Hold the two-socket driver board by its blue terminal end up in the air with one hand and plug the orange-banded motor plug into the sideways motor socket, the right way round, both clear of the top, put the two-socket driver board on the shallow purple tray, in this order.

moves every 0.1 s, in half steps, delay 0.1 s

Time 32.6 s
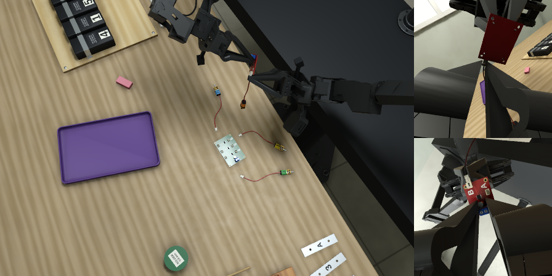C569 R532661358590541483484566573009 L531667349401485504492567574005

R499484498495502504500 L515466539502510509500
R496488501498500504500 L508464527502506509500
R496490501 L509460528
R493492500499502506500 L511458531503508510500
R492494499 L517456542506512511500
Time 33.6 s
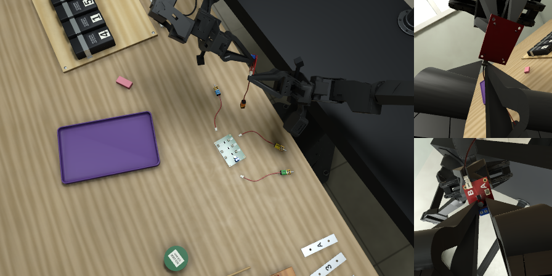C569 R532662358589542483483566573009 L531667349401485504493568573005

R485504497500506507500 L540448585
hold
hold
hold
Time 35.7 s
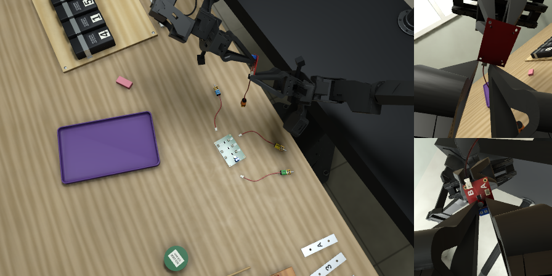C569 R532661357590540481486566574009 L531665349402482503489569572012

R501480502
R500476503496498501500 L496474501504500505500
R499474506496498498500 L495478496504498502500
hold
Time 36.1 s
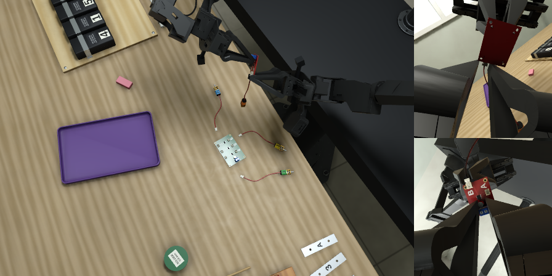C569 R533660357590540481486566574009 L531665349402482503489569572012

hold
R498476501494500499500
R498476501 L494474499
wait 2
L494474499504500505495
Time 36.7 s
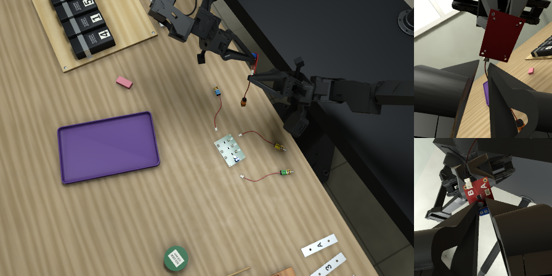C569 R533660358590539482486566574009 L531666348402483502490569572012

hold
hold
hold
R500478500 L497472502
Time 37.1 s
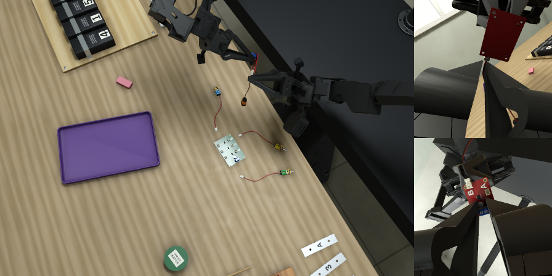C569 R533660358590539482486566574009 L530666348401483502490569572004

R502480499494500502500 L500468503503500508500
R503482498495502504500 L501468504
L503466508504502509500
R502484496 L505464514504504509500
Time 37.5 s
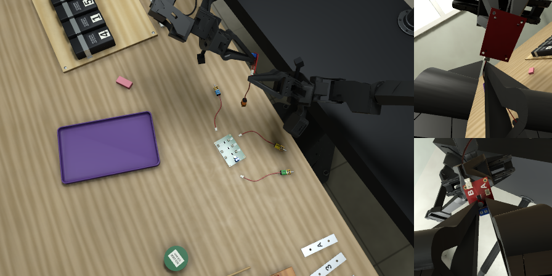C569 R532660358590539482486566574009 L531666348402483502489569572004

R502484496 L510460523503506510500
R502486496498502504500 L517456535503510510500
R502490493498504504500 L524450552503514513500
R500492490 L533444566503518513500
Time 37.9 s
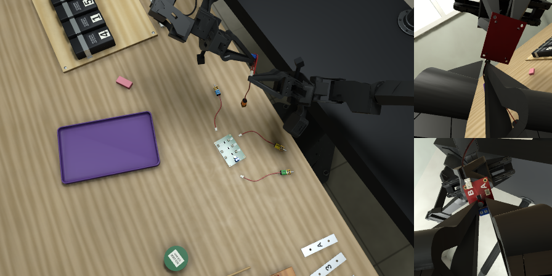C569 R532660358590540482486566574009 L531666348402482502489568572004

R500496487499506506500 L541442580504520515500
L544440587504522515500
L545440589
hold
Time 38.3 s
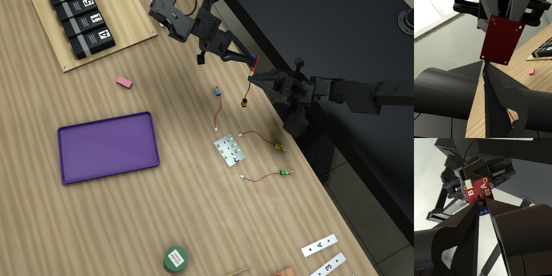C569 R532661357590540481486565574009 L530665348402482502489569572004

R500498490
hold
R500492490495504504500 L536446573503520513500
R500482493494504502500 L519458541502512509500
R498480494 L512462529502508509500
R498482494496504501500 L515460536502510509500
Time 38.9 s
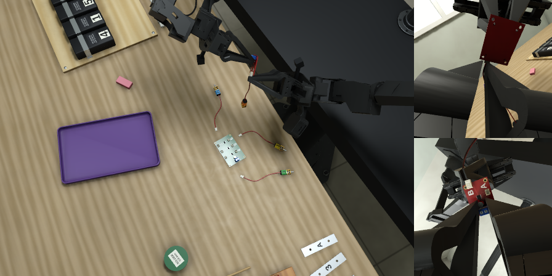C569 R532661357589541480486566574009 L530666348402482502489569572004

R498486491497506502500 L523454550503514510500
R497490490 L535446572503518513500
R496494488498508504500 L545438589502522516500
R495498486 L553434603503526518500
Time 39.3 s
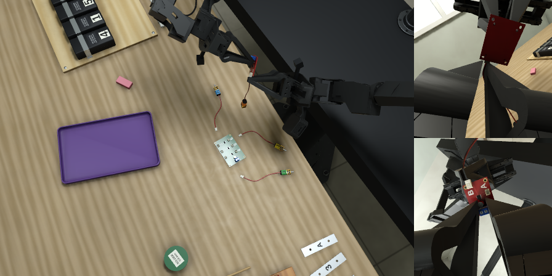C569 R532661357589541480487566574009 L530665347402482502489569572004

R495500486501508504500 L558432609503528518500
L558434612
hold
R494502489498506504500
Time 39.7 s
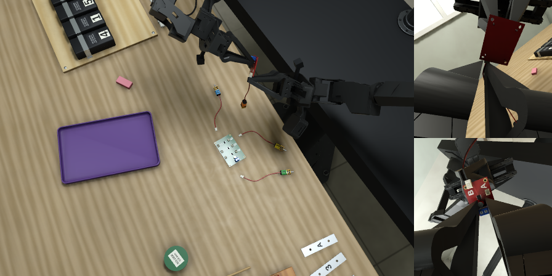C569 R532660356589541479488565575009 L530665347402482501488569571004

L559434613505530516500
hold
R494502489
R496498491 L551440597504526515500
R497492492497504502500 L536448570504518512500
R499486496497502502500 L522458541503512510508
R500478497496500501500 L505468514503504508500
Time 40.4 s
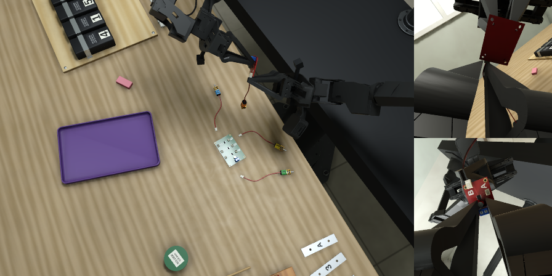C569 R532660356589541479488565575009 L530665347402482501488569571004

R502474499493500500500 L498472501502500506500
L497474500
R501474502 L500474503502502506500
R498474504491496502500 L500472510502504506500
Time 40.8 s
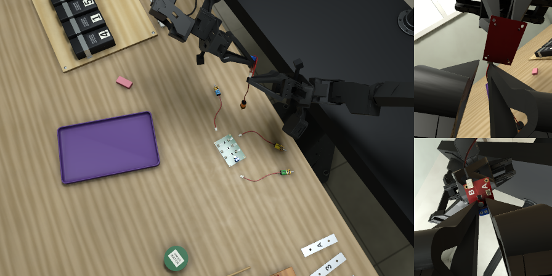C569 R532661356589541479488565575009 L530665347402481501488569571012

R498474507 L501474512
L503474513504504505500
hold
hold
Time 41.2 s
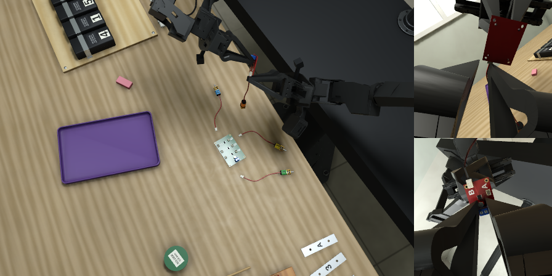C569 R532660357589541480486566574009 L530665347402481502488569571012

hold
L500474507
hold
L499474506
R498472501494500499500 L498476497502500503500
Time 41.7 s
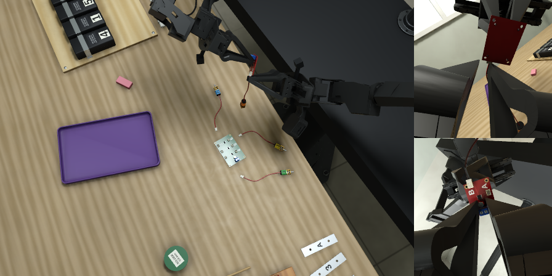C569 R532660357589541480486566574009 L530665347402481502488569571012

R500470500493500498500 L495476494502498503500
L496476495
L498476497501498504500
L497476500501500504500
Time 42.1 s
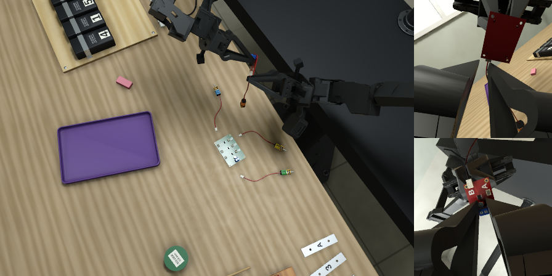C569 R532660357589540480487566574009 L530665347402482502489569571012

R499476498 L498474501
R501478494494502502500 L500470503502502506500
R502482493492502503500 L501468504503502508500
L501468504
